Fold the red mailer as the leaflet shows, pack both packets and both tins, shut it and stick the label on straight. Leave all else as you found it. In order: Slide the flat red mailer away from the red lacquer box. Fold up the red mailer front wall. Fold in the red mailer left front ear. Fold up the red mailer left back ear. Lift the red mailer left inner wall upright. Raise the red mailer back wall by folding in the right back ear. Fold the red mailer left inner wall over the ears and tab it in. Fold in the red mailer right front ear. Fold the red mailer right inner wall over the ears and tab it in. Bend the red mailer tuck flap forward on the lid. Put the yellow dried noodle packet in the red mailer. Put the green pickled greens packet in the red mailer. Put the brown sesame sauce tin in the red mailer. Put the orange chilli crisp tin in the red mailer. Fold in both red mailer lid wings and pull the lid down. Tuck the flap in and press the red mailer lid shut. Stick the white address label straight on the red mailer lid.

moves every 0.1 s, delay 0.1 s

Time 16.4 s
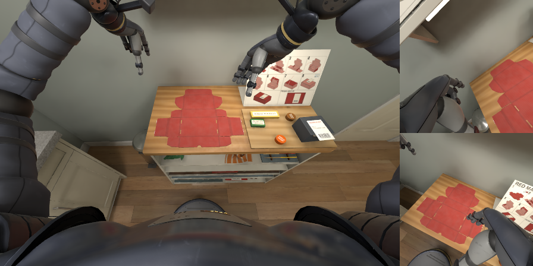C557 R528567333462585464493536593096t515488623i521606624m504606625r487607622l472604602e617543292 L451567366500600500500500400072t515512623i515395624m506456575r490459566l479461560e390556302 E500557

R468508494474508526500e497519505
R469503498471511527500e500520502
R471499503468514528500e498520503
R474494511466518529500e499522501
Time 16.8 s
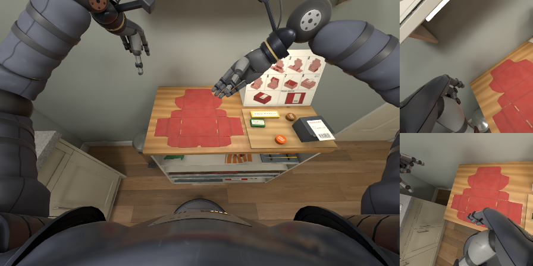C557 R512568330429542444484567572096t515488623i521606624m504606625r487607622l472604602e616551294 L451567366500600500500500400072t515512623i515395624m506456575r490459566l479461560e390556302 E500557

R478488520464521529500e498521501
R485484530463522529500e499519500
R493481539462524529500e499518499
R502479547460526529500e499517498
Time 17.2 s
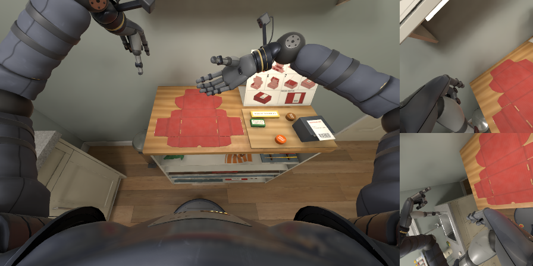C557 R503560342409478466465587535096t515488623i521606624m504606625r487607622l472604602e615559295 L451567366500600500500500400072t515512623i515395624m506456575r490459566l479461560e390556302 E500557

R512481554459527529500e500514497
R522490560458528528500e501511497
R531501563456528528500e501510497
R539515563454528528500e501512496
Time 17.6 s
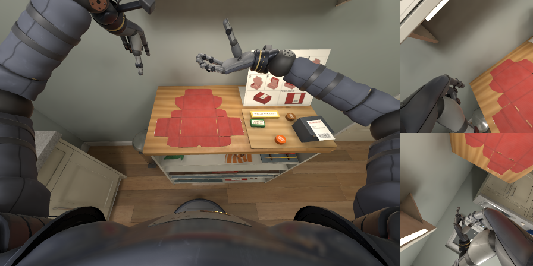C557 R510552370428438531435576501096t515488623i521606624m504606625r487607622l472604602e615566294 L451567366500600500500500400072t515512623i515395624m506456575r490459566l479461560e390556302 E500557

R545530559453528527500e500513496
R549544552452528527500e500512496
R550557542452528527500
R549568530452527525500
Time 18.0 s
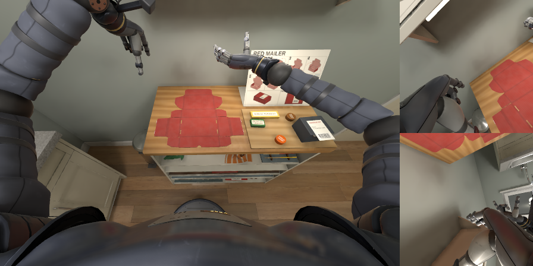C557 R533569397478465591408538492096t515488623i521606624m504606625r487607622l472604602e615571293 L451567366500600500500500400072t515512623i515395624m506456575r490459566l479461560e390556302 E500557

R546575517453527524500e500509497
R542577507454528521500e497513498
R536575500457526516500e493512503
R530564497462523508500e488509509
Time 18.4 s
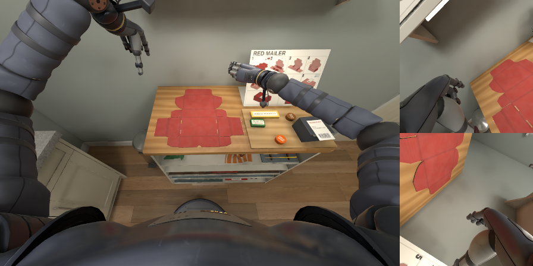C557 R554605404519534592402507518096t515488623i521606624m504606625r487607622l472604602e614576291 L451567366500600500500500400072t515512623i515395624m506456575r490459566l479461560e390556302 E500557

R523550498467518501500e483506515
R515535500472512496500e478502520
R508526498475507494500e476501521
R502521494476503495500e475500520
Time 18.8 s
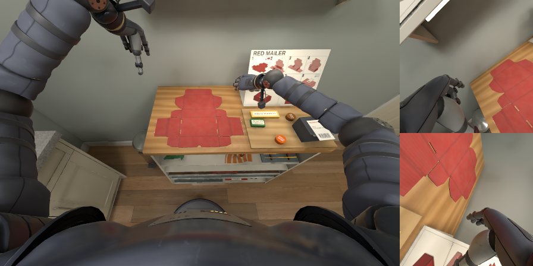C557 R564627402538571558409520535096t515488623i521606624m504606625r487607622l472604602e607579297 L451567366500600500500500400072t515512623i515395624m506456575r490459566l479461560e390556302 E500557

R498515490477501496500e476499518
R494511487478499498500e477498516
R491509484479497500500e478498515
R489505484481496501500e480497512
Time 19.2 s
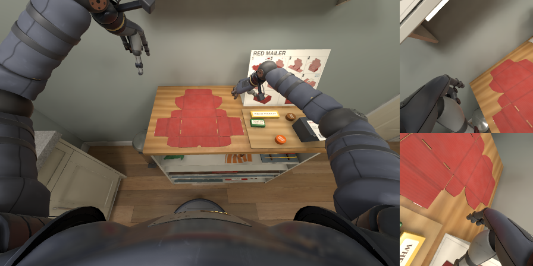C557 R562635396542585531410535525096t515488623i521606624m504606625r487607622l472604602e597579305 L451567366500600500500500400072t515512623i515395624m506456575r490459566l479461560e390556302 E500557

R488503484483496501500e481498511
R488501484485496502500
R489499486487496503500
R490498488489496503500
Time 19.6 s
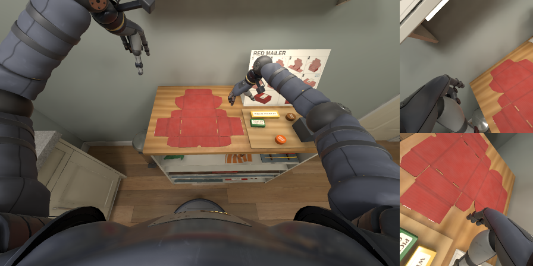C557 R557636388538592511408537510096t515488623i521606624m504606625r487607622l472604602e589578310 L451567366500600500500500400072t515512623i515395624m506456575r490459566l479461560e390556302 E500557

R491498490491496502500
R493498492493497502500
R495498495495498502500
R498499497
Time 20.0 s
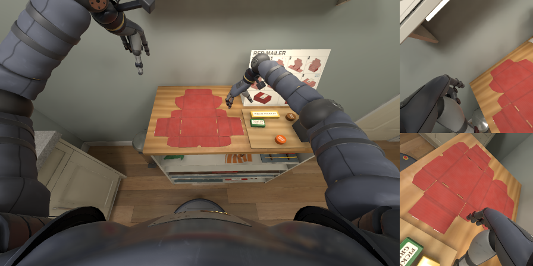C557 R553635384535594501406535500096t515488623i521606624m504606625r487607622l472604602e584577312 L451567366500600500500500400072t515512623i515395624m506456575r490459566l479461560e390556302 E500557

hold
hold
hold
hold
Rt500501500i500499500m500499500r500499500 L500503500t500499500i500502501
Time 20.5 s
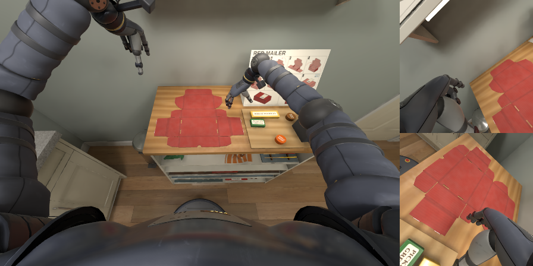C557 R553635383534594500406534499096t515488623i521606624m504606625r487607622l472604602e583577312 L451567366500600500500500400072t515512623i515395624m506456575r490459566l479461560e390556302 E500557

Rt500509501i500491501m500491500r500491500l500493504 L499521502498500500500t500491502i500515502
Rt500511501i500487501m500488500r500488500l500491505 L498541504496500500500t500488501i500517499
Rt500515501i500486501m500488500r500488500l501491504 L498550505495500500500t500486500i500513497
Rt500513500i500488500m500488500r500488500l501490504 L498550505495500500500t500489495i500510486
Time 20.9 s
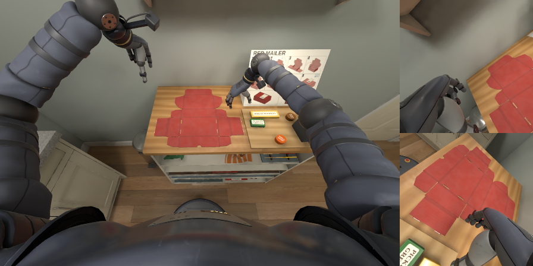C557 R553635383534594500406534499083t515497624i521594625m504596625r488597622l472597606e583577313 L450579367500600496500496400054t515502625i515411624m506456575r490459566l479461560e390560301 E500557

Rt500513500i500489500m500488500r500488500l500492503 L498550505495500500500t500489489i500505492
Rt500513500i500489500m500488500r500488500l500487502 L498549505496499500500t500490485i500503493e499517495
Rt500511500i500490500m500488500r500488500l500488500 L499549505496499500500t500493491i500501498
Rt500510499i500495499m500498499r500495500l500494499 L498549505495500500500t500493502i502511493m500500498r500500498l500500499
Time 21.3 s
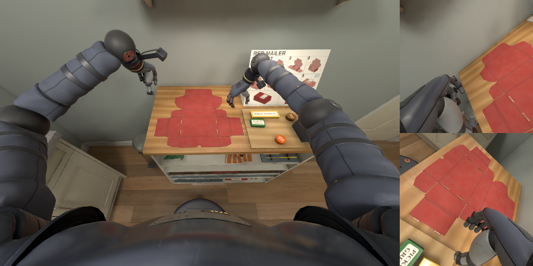C557 R553635383534594500406534499052t515514624i521580626m504582625r488582622l473583610e583577312 L449601369500599489501489401035t516487612i515418614m506456575r490459566l479461560e389570299 E500557

Rt500499500i500497500m500498500r500498500l500502499 L498550505495500500500t500501502i501502496m500501500r500501500l501500500
Rt500505500i500495500m500497500r500498500l500499500 L498549505496500500500t500499498i500500501
Rt501519496i500488498m500492499 L499549504496500500500t501490492i501506498m500500498r500500498l500499498
R500501500t500502500i500499500m500499500 L499547504496500500500t501482491i502515493m500500497r500500497l500500497
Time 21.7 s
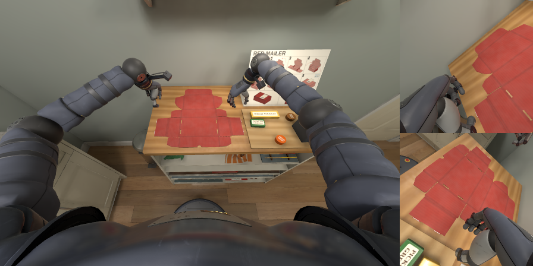C557 R553635383534594500406534499040t515520624i521573625m504577625r488577622l473580609e583577312 L449624371500598481501481402030t516485612i516422611m506457574r490460566l479461560e392578298 E500557

R500510500t500494500i500504500m500500501 L499544503497500500500t501486494i502514493m500500497r500500497e507513500
R500520499t499489502i500507501m500501501 L499540502498500500500t500507499i499493500m500500502r500500502l500500502
R500524499 L499534502t499515503i498485504r500500502l500500502
R500523500 L500530501i498487504
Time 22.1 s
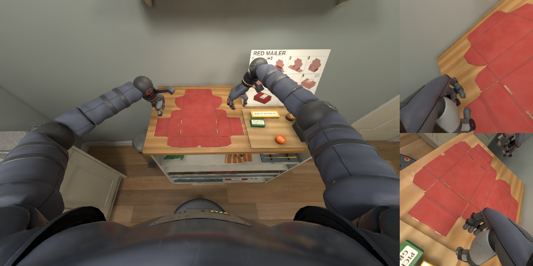C557 R553641383534594500406534499040t515519624i521575625m504575626r488576622l473578609e582579312 L448643372500597476501476403017t516475606i517430606m506457573r490460564l479461558e395585298 E500557

R500521500 L500527500500500500500r500500501l500500501
R500518500 L500524499
R501513500 L500517499
R500509500 L500511500
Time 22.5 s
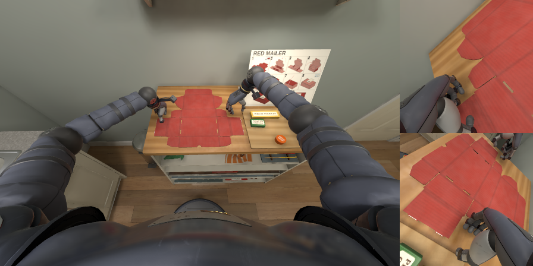C557 R553650383534594500406534499041t515519624i521575625m504575626r488576622l472578609e579582312 L448654372500597475501475403031t516485608i516421609m506456574r490460566l478461560e398590297 E500557

R500507500 L500507500
R500506499 L500507500
R501504499
hold
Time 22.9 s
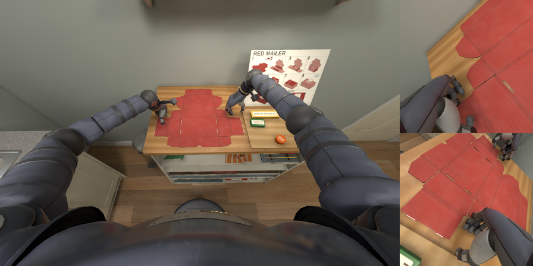C557 R553652384534594501406534500040t515519624i521574625m504575625r488576622l473578609e577583313 L448657373500597477500477403031t516485608i516422608m506456574r490460566l478461560e399591297 E500557

Rm500501500 Li499498501
Ri501503501
hold
R501501498 L499502498
R500500495499499499500i500504501 L499501497499499500500i499497501
R500500491 L498500496
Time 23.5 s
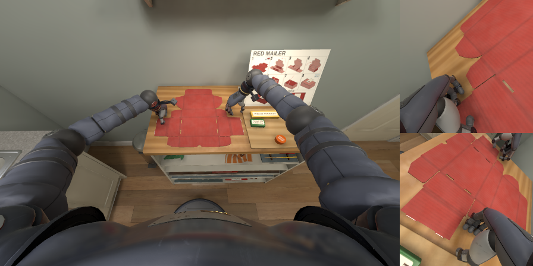C557 R553652383534594501406534500041t515519625i521574625m504575625r488576622l473578609e578584312 L448657373500597477500477403031t516485608i516421608m506456574r490460566l478461560e399591297 E500557

R500500488 L498499494
R500500486 L499499491i500499501
R500501486 L500500488
R501501486i501502500 L500500487i500500501
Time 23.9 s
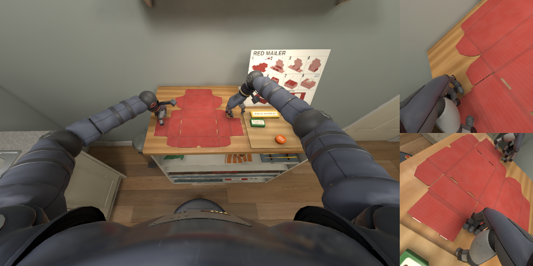C557 R552652378534594500406534499042t515519625i521575626m504575625r488576622l473578609e584585309 L448656370500597476501476403032t516485608i515419609m506456574r490460566l478461560e397591296 E500557

R501501486 L500500487
R501501486e515500492 L500501487i500501500
R501501487 L500501487
R501501487 L500501486i500501500
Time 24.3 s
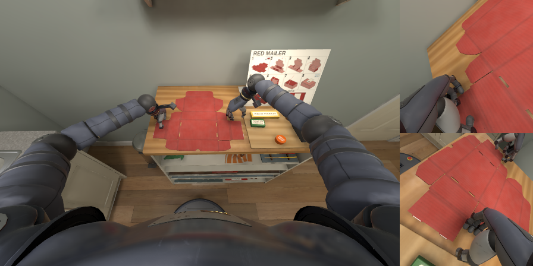C557 R553652373534594501406534499042t515519625i521575626m504575625r488576622l473578609e590587305 L448656364500597476501476403032t516485608i515419609m506456574r490460566l478461560e393592292 E500557

R500501487 L500500487i500501500e493497495
R500501491 L500500487
L501500488i500501500
L500501493
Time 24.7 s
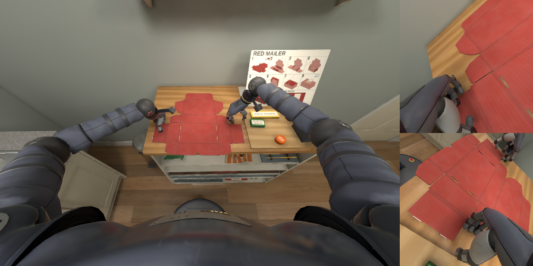C557 R553652368534594501406534499042t515519625i521576626m504575625r488576622l473578609e595587303 L448656358500597476501476403032t516485608i515420609m506456574r490460566l478461560e390591290 E500557

Ri500501500 L500500498
hold
hold
R500490501 L501490500
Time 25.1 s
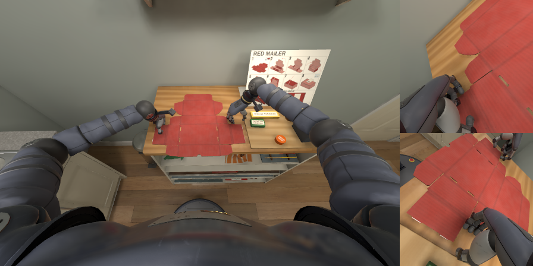C557 R553652368534594500406534499042t515519625i521575625m504575625r488576622l473578609e595587303 L448656356500597476501476403031t516485608i516421609m506456574r490460566l478461560e390591289 E500557

R497480501 L504480498502500500500
R487480498500500502500i500499500 L511482488506500500500
R476487492500500504500 L520490476511500500500
R464493487500500505500 L526495467515500501500
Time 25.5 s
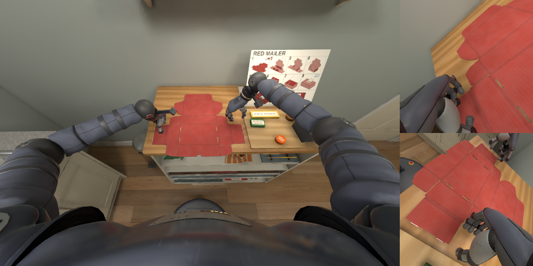C557 R549645367532595500405532499042t515519625i521576626m504575625r488576622l473578609e595585303 L451650353500598482501482402031t516485608i516421609m506456574r490460566l478461560e388590288 E500557

R455499484500500506500 L530498462517500501500
R452502483500500506500 L532500460517500500500e505520488
R452502484500500507500 L533500460517500500500e510523490
R452502484500500507500 L533500461518500500500e516527490
